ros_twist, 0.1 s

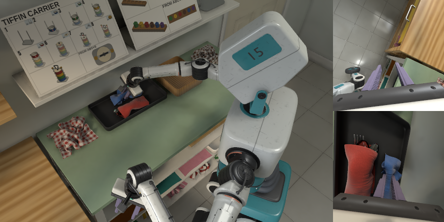R 748 -175 816, 46 -17 -87, 80 -36 49, 19. L 367 431 926, 22 12 -97, 96 15 24, 51. Base. Camera 51 764 1942, 29 -61 -74, -90 -43 0

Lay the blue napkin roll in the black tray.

right_twist: {linear: {x: -0.007, y: 0.006, z: 0.033}, angular: {x: -0.09, y: -0.09, z: 0.00}}
right_gripper: {position: 0.014}
left_twist: {linear: {x: 0.000, y: 0.000, z: 0.000}, angular: {x: 0.00, y: 0.00, z: 0.00}}
left_gripper: {position: 0.051}
cmd_vel: {linear: {x: 0.000, y: 0.000}, angular: {z: 0.00}}
